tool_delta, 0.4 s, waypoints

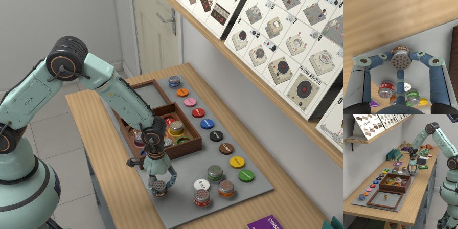R -97 1132 1025, 0 100 1, 45 -1 89, 47, tips 0 -32 147, 27 16 147, -28 16 147. Base. Camera 2052, -3 62 78, 100 5 0

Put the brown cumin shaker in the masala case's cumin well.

R500500498500500500482t500512497i488493496m512493496 B500500500
